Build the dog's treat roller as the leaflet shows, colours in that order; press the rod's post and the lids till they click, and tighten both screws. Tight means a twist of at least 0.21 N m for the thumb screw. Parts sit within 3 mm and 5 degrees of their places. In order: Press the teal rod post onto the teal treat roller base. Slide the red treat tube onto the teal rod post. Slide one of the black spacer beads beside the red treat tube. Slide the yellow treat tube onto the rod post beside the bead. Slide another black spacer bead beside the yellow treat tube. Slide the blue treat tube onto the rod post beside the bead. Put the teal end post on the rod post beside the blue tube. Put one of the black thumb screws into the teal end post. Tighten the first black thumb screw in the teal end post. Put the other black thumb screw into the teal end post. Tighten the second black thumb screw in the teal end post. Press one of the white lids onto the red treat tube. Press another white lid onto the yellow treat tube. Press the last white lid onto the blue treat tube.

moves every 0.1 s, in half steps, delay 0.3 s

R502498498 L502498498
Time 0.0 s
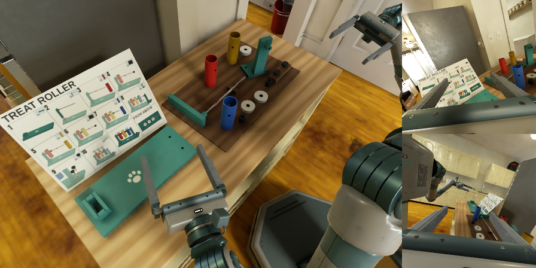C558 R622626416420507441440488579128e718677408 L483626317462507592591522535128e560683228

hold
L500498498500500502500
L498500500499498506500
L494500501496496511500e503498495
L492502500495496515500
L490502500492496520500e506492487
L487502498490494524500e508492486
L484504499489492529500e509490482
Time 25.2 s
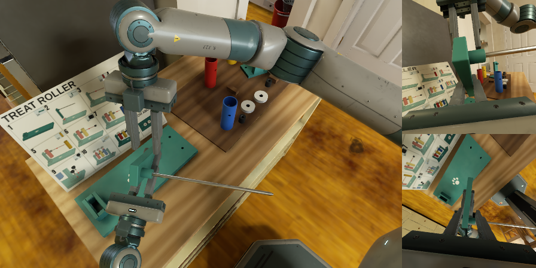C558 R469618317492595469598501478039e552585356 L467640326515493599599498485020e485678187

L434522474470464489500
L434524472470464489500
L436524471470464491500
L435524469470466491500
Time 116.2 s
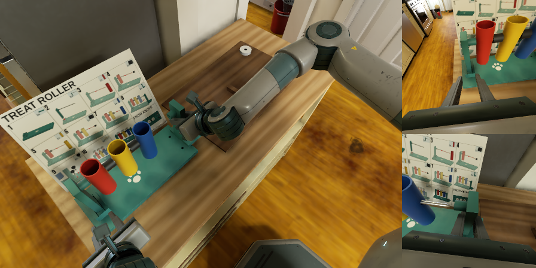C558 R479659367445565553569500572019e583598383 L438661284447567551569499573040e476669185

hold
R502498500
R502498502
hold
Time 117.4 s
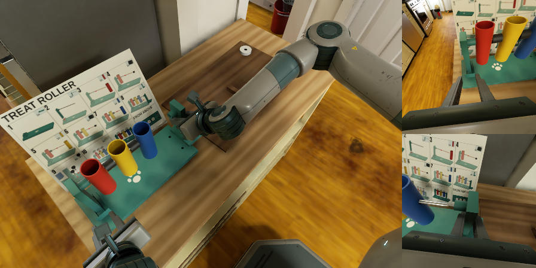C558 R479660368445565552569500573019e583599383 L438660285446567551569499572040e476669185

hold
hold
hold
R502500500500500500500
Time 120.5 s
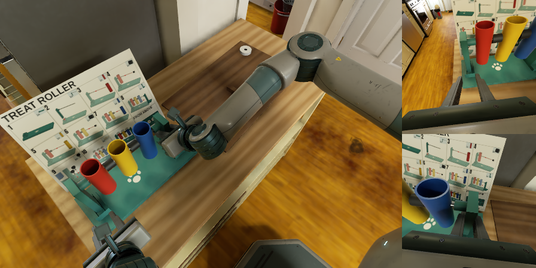C558 R467661356445565553569500573019e569601373 L438661285446567551569499572040e475669185

hold
hold
hold
R504498501
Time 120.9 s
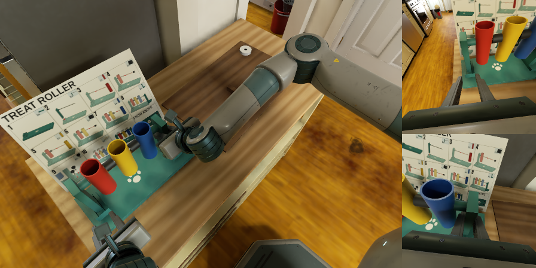C558 R466661354444564553569500573019e568601373 L438660285446567551569499572040e475669185

hold
R505498503
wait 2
R502498502500500500510
hold
R502498500
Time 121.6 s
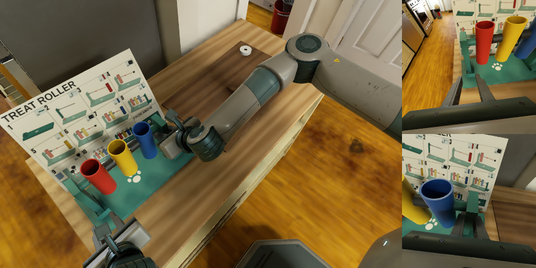C558 R466661355444564552569500573019e568601373 L438660285446567551569499572040e475669185

hold
R507496497
R521490484
R539482468
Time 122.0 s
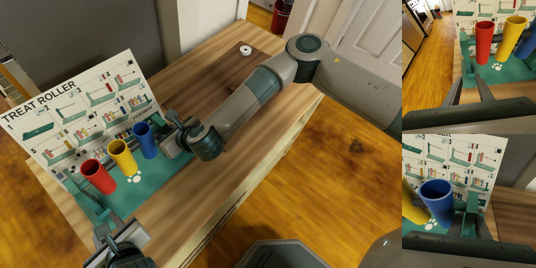C558 R466661355444565552569500573029e568601373 L438660285446567551569499572040e475669185

R552472452
R565466443e502478502
R578458438
R591454444498502498503
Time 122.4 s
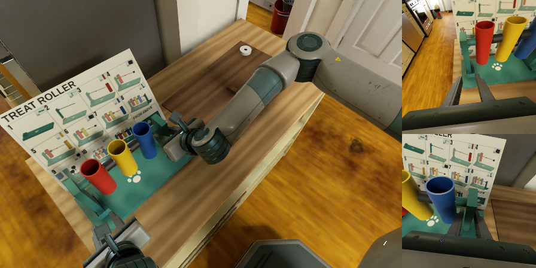C558 R470659351444564552569500573029e568600373 L438660285447567552569499572040e475669185

R601466485495502495500
R604486533492504491500e573486551
R602506576490504490500e607492569
R599514593488504490500e623498570
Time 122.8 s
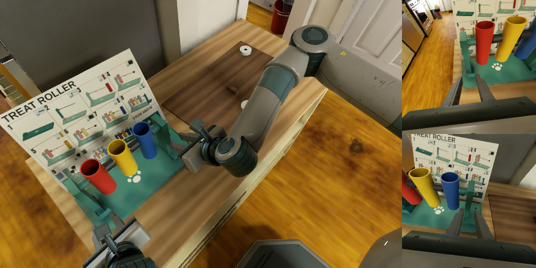C558 R484652341444565552568501573032e569596374 L438660285447567552569499572040e475669185

R596518600488504488500e630500565
R594518598490504488504e633502558
R592518599490504488500e635502548 Le500498502
R592518599490504490500e636504539
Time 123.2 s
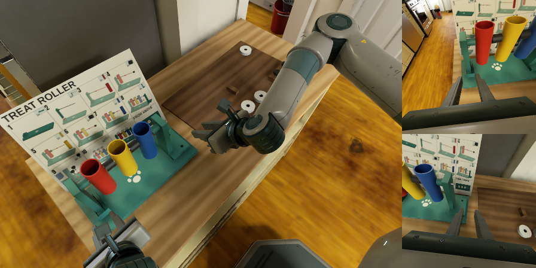C558 R501653354449571549570501572032e586594385 L438660285447567552569499572040e475670185

R592518601488504490500e636502529
R592516601488504490503e634500521
R594518600490502490500e633502514
R594518598490502490500e627504506
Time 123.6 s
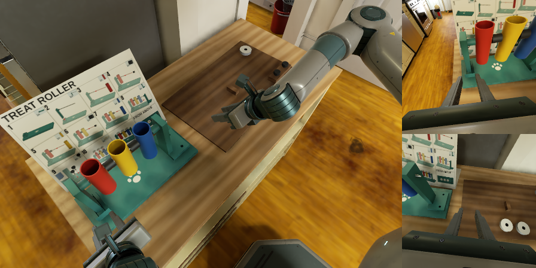C558 R517656371455577545571501570036e610595394 L438660285447567552569499572040e475669185

R594518598490504490500e620502500
R592516597490504490503e607504494
R592516599490504490500e598504490
R590516597490504490500e589500487
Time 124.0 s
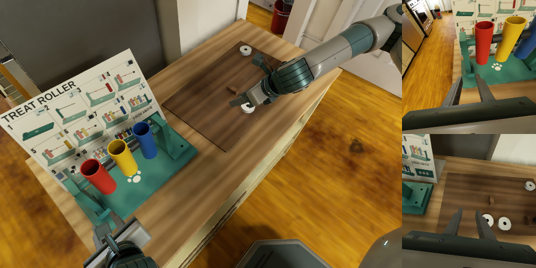C558 R536660392462583539573501569039e640595397 L438660285446567552569499572040e475669185

R592518597488504490500
R592516597490504490503
R592514599490504490500
R592516597490502490500
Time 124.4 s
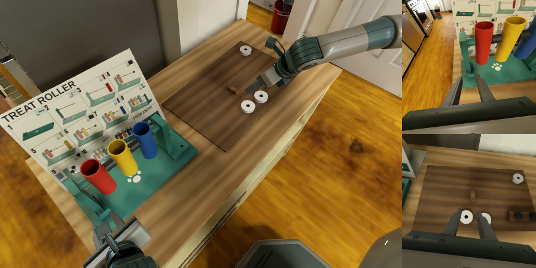C558 R550663407467588535574501567042e654595395 L438660285446567551569499572040e475669185

R592518597490502490500
R592516597490504490503e529502490
R592516597490504490500e523496492
R586514590492504489500
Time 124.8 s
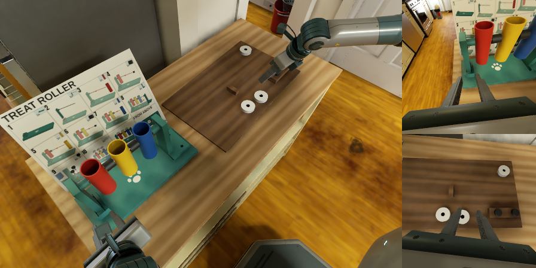C558 R566666425473592529575501566045e667596392 L439660285446567551569499572040e475670185

R561508562495502493500
R530502529
hold
hold
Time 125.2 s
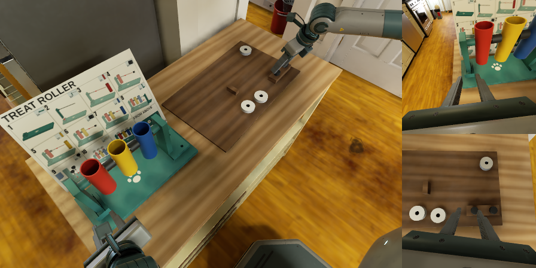C558 R582670442480595523577501564048e672597391 L439660285446567551569500572040e475670185

hold
hold
hold
hold
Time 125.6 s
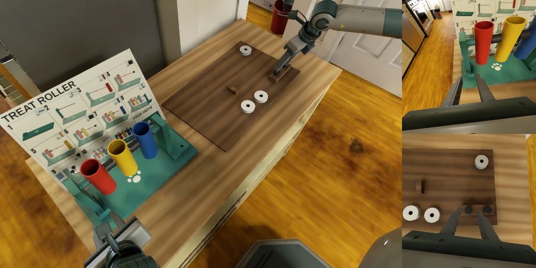C558 R584670445480595523577500564048e673597390 L439660285446567551569500572040e475670185

R499496496
hold
hold
R500496498
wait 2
R498516500500500500495
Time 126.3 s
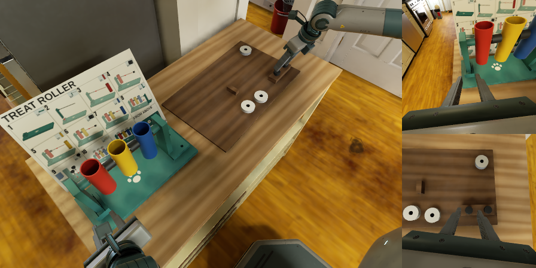C558 R584670444481595523577500564048e673597391 L439660285446567551569500572040e475670185

R496534503500500500491
R496546503
R496544503
R498534500
R498522500
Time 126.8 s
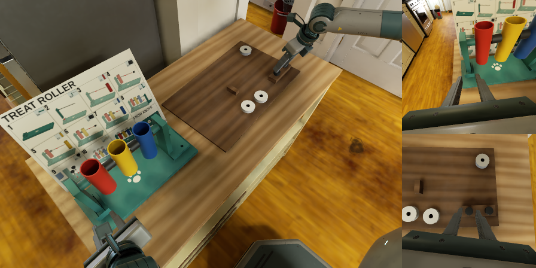C558 R583674445481595523577500564039e672598391 L439660285446567551569500572040e475670185

R500510498
R500502498
hold
R500498498500500500460
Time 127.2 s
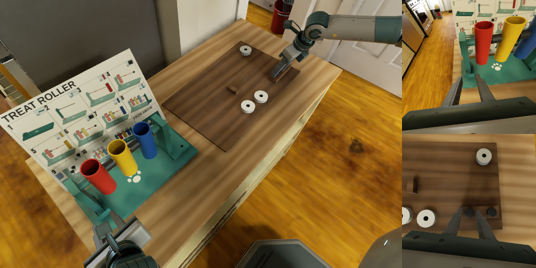C558 R583680446481595523577500564039e670600391 L439660285446567551569500572040e475670185

hold
hold
hold
hold
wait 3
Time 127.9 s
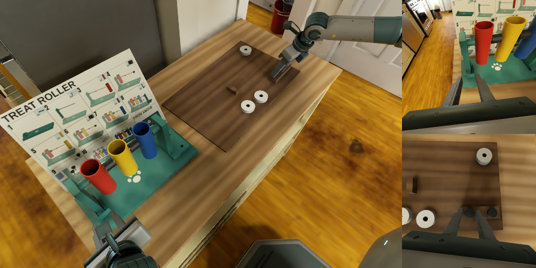C558 R582680446481595523577500564039e670600391 L439660285446567551569500572040e475670185

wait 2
R502476498
R497454494
R482432481500494500500
R460428461500484500500
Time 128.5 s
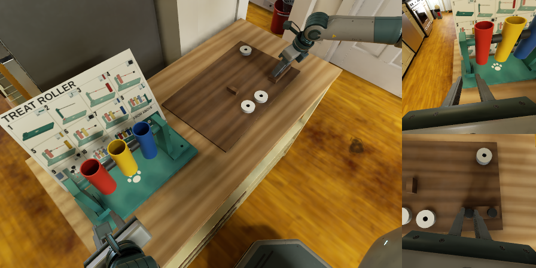C558 R583680446481595523577500564026e670600391 L439660285446567551569500572040e475670185

R433448435500472500500
R415474418500462500500e458484512
R403494408500458500500
R399498405500456500500
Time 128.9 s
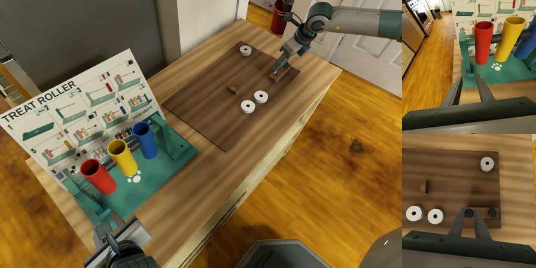C558 R578670442479595522573500568026e670598391 L439660285446567551569500572040e475670185

R398500403500456500500
R400500403500456500500
R400500401498456500500
R400500403498456500500e419496511
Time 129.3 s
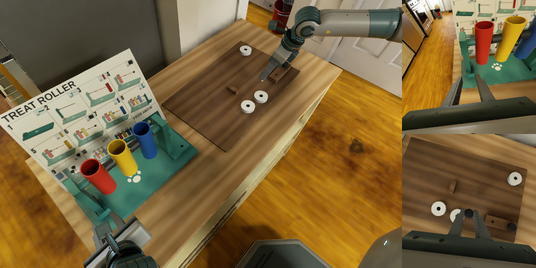C558 R559668424474595515550500586026e659596394 L438660285446567551569500572040e475670185

R400500403498456500500
R402498402500456502500
R402500402500456502500
R402500402500456502500
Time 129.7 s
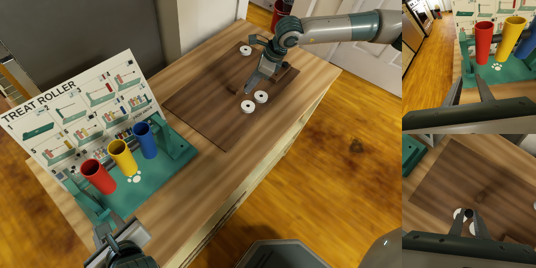C558 R541669407471596507525500597026e645595397 L438660285446567551569500573040e475669185

R402500402500458500500e391504494
R402500402500458500500e388500489
R402498402500458500500e389502484
R405500404498456502500e388504478
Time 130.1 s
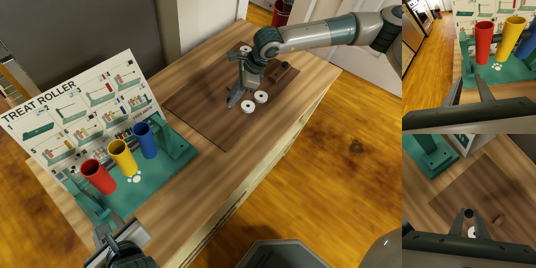C558 R525669392470595500501500600026e632596397 L438660285446567551569500573040e475669185

R405498404498456502500e391508474
R405502404498456502500e386510467
R405498404500456500500e382510459
R410498409500460500500
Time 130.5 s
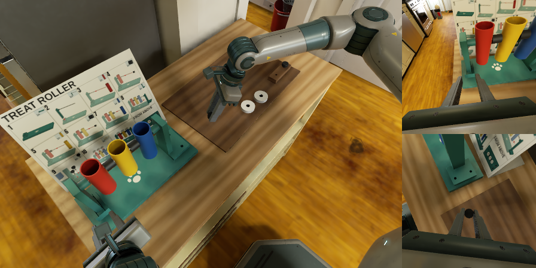C558 R507669375472596492474501597026e613596394 L438660285446567551569499573040e475669185

R439500436500472502500
R472500469
hold
hold
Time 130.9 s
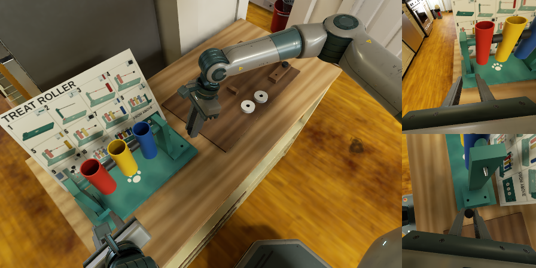C558 R489670357475596484449501586026e589597386 L438660285446567551569499573040e475670185

hold
hold
hold
R504498499
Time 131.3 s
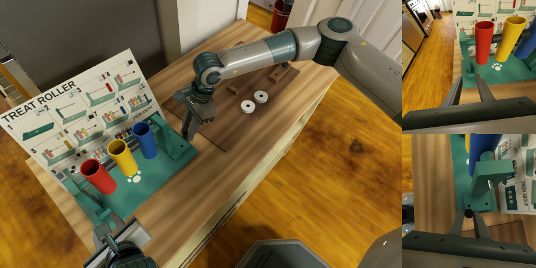C558 R488670356475595484447500585026e588598386 L438660285446567551569499572040e475670185

R504498501
hold
hold
hold
R493500493
